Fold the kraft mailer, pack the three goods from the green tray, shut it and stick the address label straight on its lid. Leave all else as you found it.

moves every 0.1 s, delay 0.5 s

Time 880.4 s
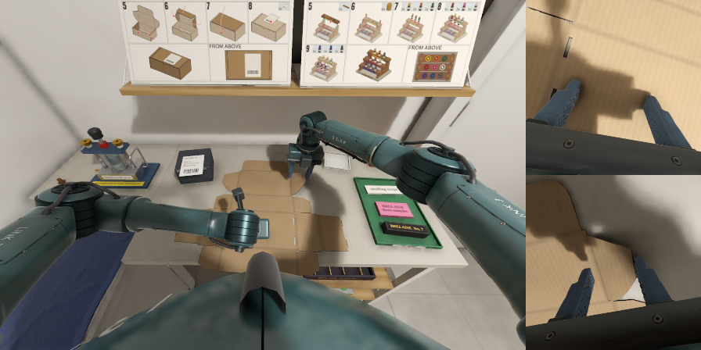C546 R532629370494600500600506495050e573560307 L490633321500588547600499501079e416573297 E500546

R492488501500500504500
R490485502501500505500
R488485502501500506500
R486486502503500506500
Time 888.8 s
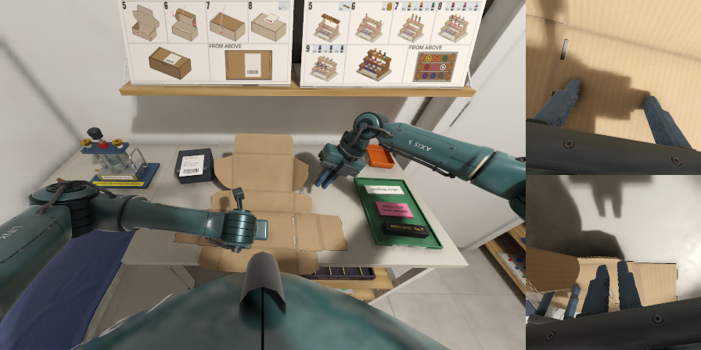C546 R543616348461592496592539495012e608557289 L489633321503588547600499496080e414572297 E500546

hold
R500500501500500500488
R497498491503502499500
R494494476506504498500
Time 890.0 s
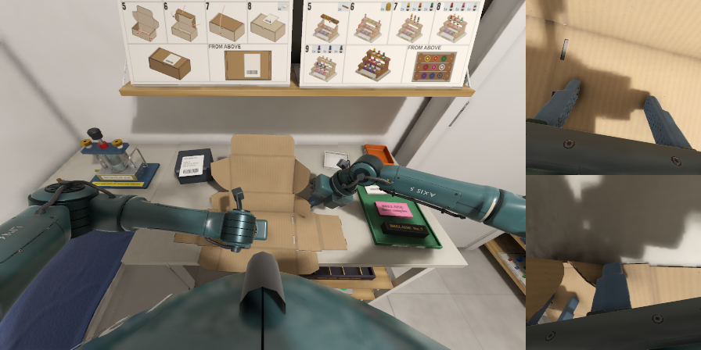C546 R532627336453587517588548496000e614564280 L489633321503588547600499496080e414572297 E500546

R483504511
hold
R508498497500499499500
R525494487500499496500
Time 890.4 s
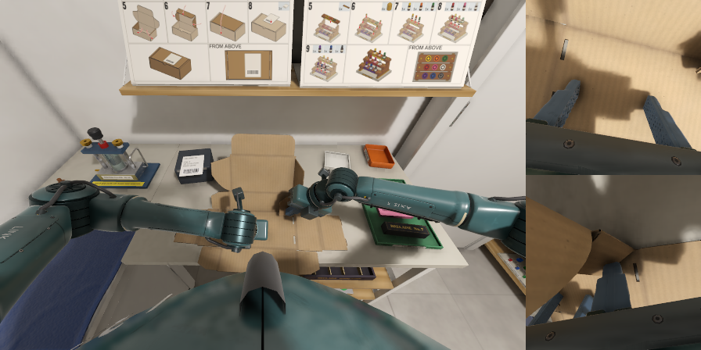C546 R518631333455586522588547496000e608568284 L489633321503588547600499496080e414572297 E500546

R527492477499500493500 L498510498496501501500
R516493468499500491500 L498506499493501502500
R501497461499500490500 L498501501490501502500
R491500457500501490500 L498495503488500501500
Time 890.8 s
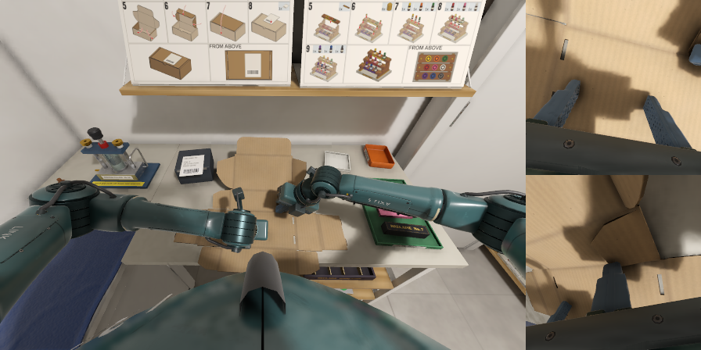C546 R512632336455587523588547496000e601570289 L490633321503588547600499496080e415572297 E500546

R484503456500500491500 L498494507486500501500
R479504457500500492500 L498497510484500501500
R478505459499500493500 L498502512483500501500
R478505461499500493500 L498503512483500501500
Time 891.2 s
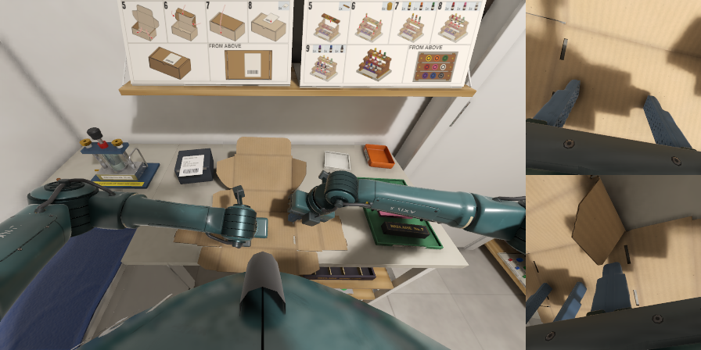C546 R521628324465591522593537496000e609567284 L489633321503591542600499495080e414571297 E500546

R482506465499500494500 L499506508486500501500
R487507473500500495500 L500509503492500500500
R490509477499500495500 L500512500495500500500
R491509479499500494500 L500512499496500500500
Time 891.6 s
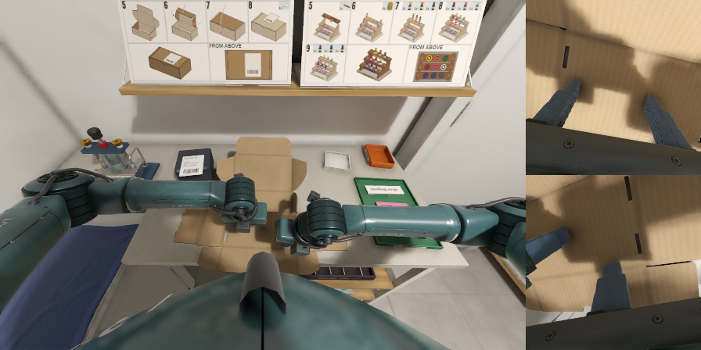C546 R514629305477595522597524496000e602571287 L488632324501598521600500496080e415568299 E500546

R494507485 L499514498
R497503495500500499500 L499514495499500501500
hold
L499514494
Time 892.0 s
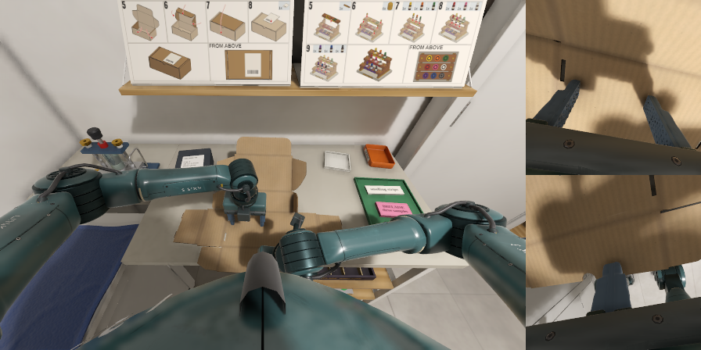C546 R506632290487597522599514495000e587580291 L488634328501600502600499495080e419567301 E500546

hold
hold
hold
hold
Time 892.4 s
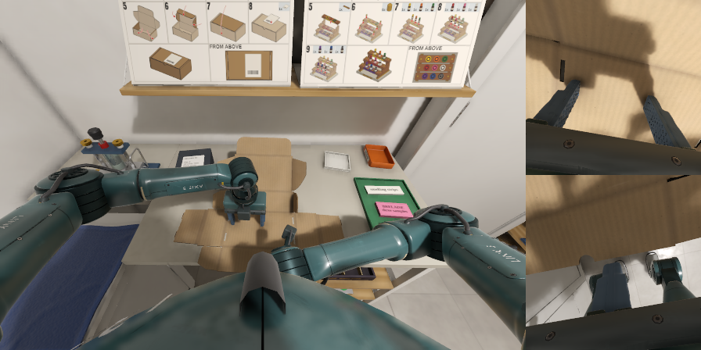C546 R505634286490597522599511495000e583583292 L488634328501600501600499495080e419568301 E500546

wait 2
R500509501
R500517501
R499518504
R499515506
R499510508
R500503509
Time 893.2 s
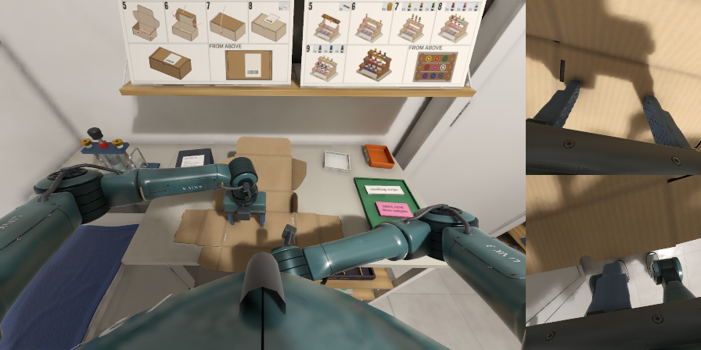C546 R504634286490597522599511496000e583583292 L488634328501600502600499495080e419567301 E500546

R500489508501500503500
R500475510502501506500
R500469515502501508500
R500469519502500509500
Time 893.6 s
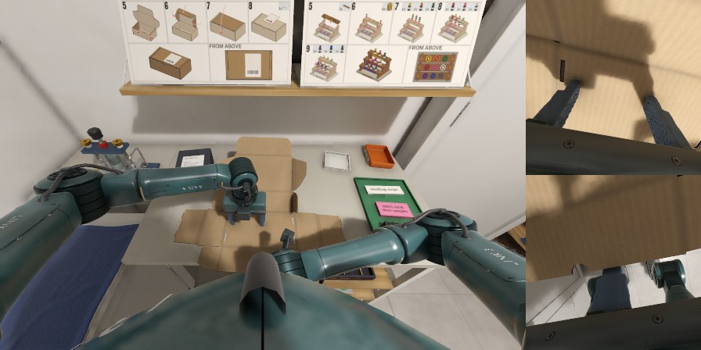C546 R504641287490597521599511496000e583584290 L488634328501600502600499495080e419567301 E500546

R500473523502500511500
R501478526502501512500
R502485530503501511500
R503491533505501509500
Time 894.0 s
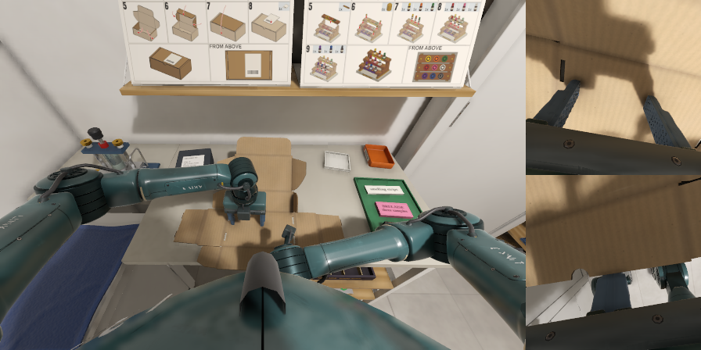C546 R504637289486597522599515496000e585582291 L488634328501600502600499495080e419568301 E500546

R504498532507503507500
R505504531509504505500
R505511527508504503500
R503515522507503501500
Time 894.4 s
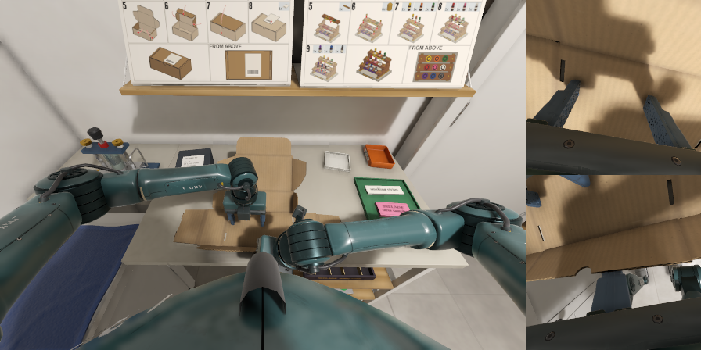C546 R504626297472593524595530496000e594576290 L488634328501600502600499495080e419568301 E500546

R502511514
hold
hold
hold
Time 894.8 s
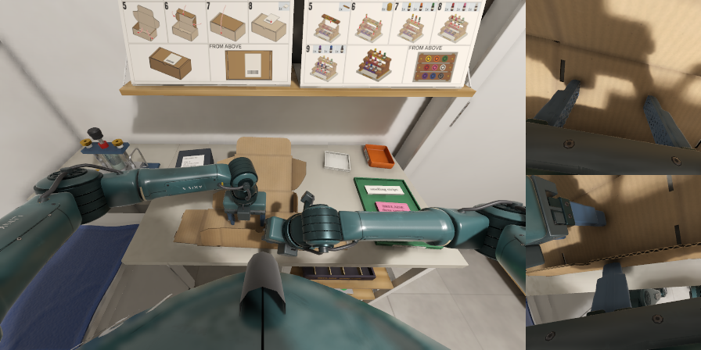C546 R505625309462587533591541496000e601574287 L488634328501600502600499495080e419568301 E500546

hold
hold
R502503506
hold
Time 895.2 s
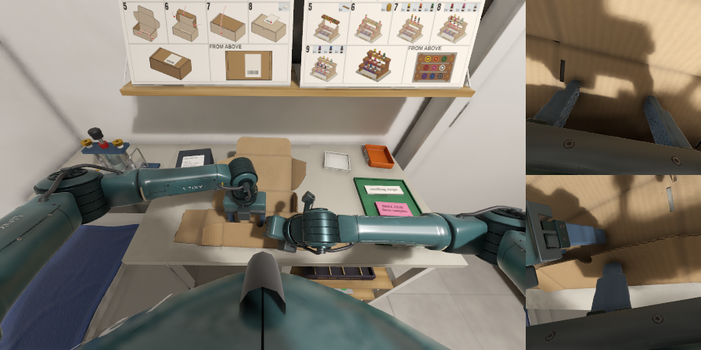C546 R505628314462584538590543497000e601576286 L488634328501600502600499495080e419568301 E500546

R506499502500501499500
R513490493497500497500
R522488485494498495500
R527494480491496495500
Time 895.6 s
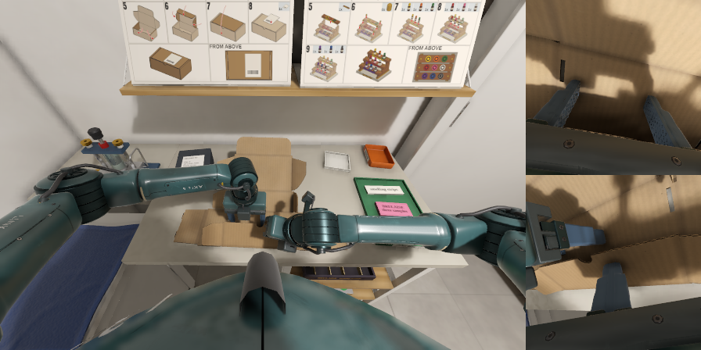C546 R505628314462584538590543497000e601576286 L488634328501600502600499495080e419568301 E500546

R530502480489496495500
R531507482488496495500
R531510483489496495500
R530512483490497495500
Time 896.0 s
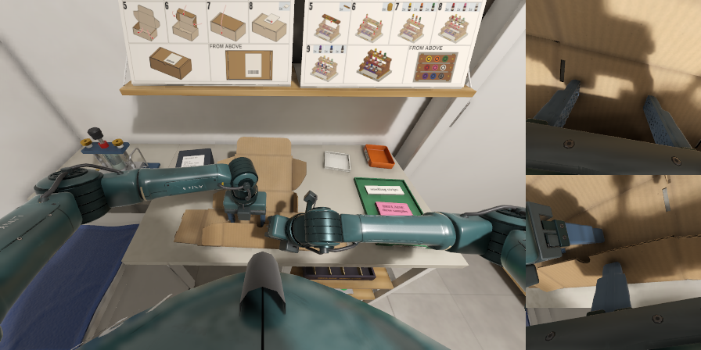C546 R509625311463586535591540496000e604572285 L488634328501600502600499495080e419568301 E500546

R528514482489497496500
R526519480486497495500
R522519484487498495500
R509508491493498498500
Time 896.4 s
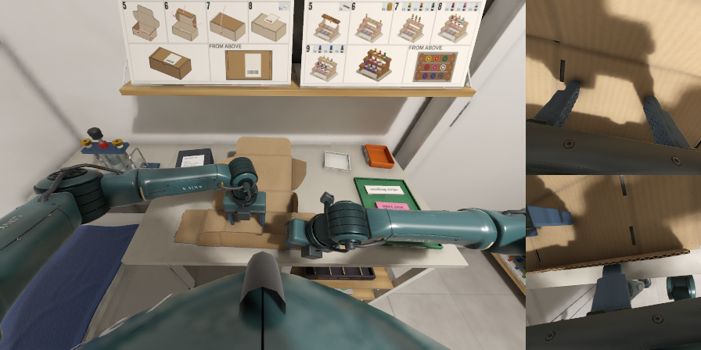C546 R520626304467592521594534496000e611567281 L488634328501600502600499496080e419568301 E500546

hold
hold
hold
R507496517502501503500
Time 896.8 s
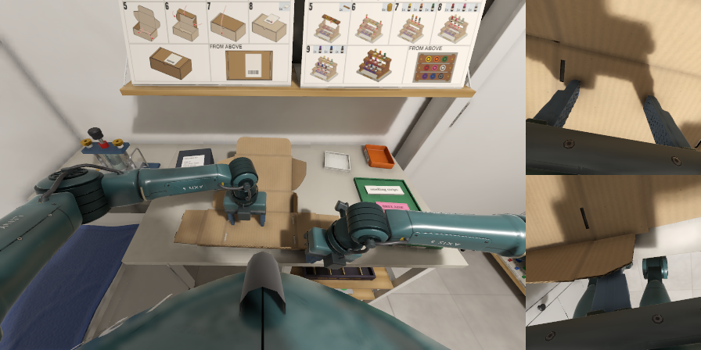C546 R531631295472596504596528496000e618564275 L488634328501600502600499496080e419568301 E500546

R512493533504501506500
R502492538504501506500
R486493537503500506500
R473496531497498506500
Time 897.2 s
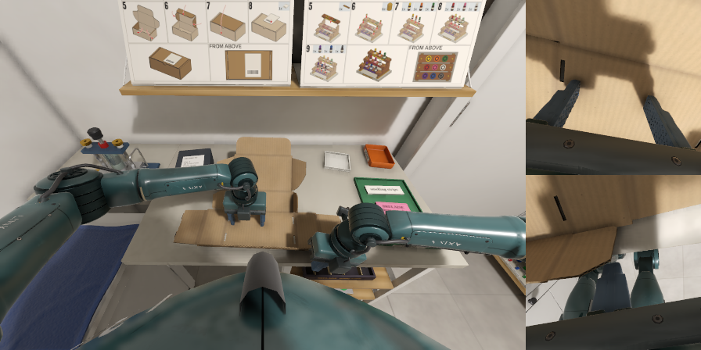C546 R534633293474597497597526496000e618563274 L488634327501600502600499496080e419568301 E500546

R466499524491497506500
R465504511490496506500
R468507499493497505500
R474507489496498503500
